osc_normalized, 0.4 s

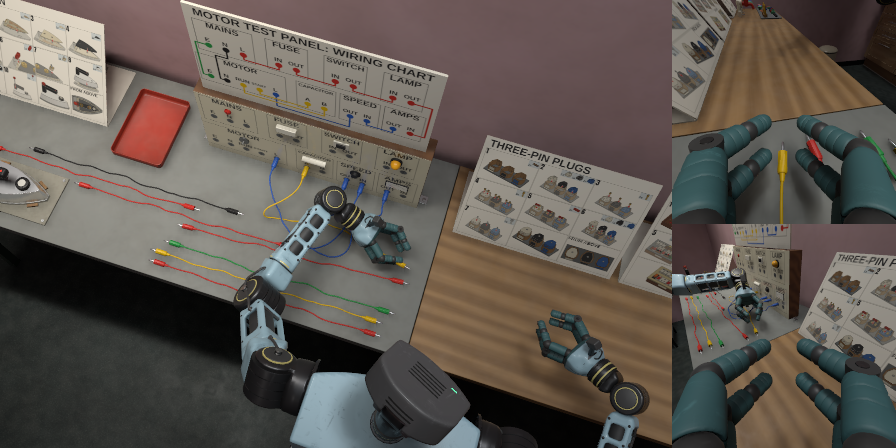R 400 -287 209, 55 79 -29, 82 -57 -1, 22, tips 18 -19 131, 19 19 131, -19 19 131, -19 -19 131. L 506 77 70, -19 -89 -41, -98 21 0, 22, tips 19 19 131, 19 -19 131, -19 -20 131, -19 19 131. Base. Camera -126 70 1682, 38 10 -92, 32 -95 2

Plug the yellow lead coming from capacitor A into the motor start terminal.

[0.000, 0.000, 0.000, 0.000, 0.000, 0.000, 0.59, 0.000, 0.000, 0.000, 0.000, 0.000, 0.000, 0.000, 0.000, 0.000, 0.000, 0.000, 0.000, 0.000, -0.014, -0.050, 0.001, -0.001, -0.006, 0.60, 0.000, 0.000, 0.000, 0.000, 0.000, 0.000, 0.000, 0.000, 0.000, 0.000, 0.000, 0.000, 0.000, 0.000, 0.000]
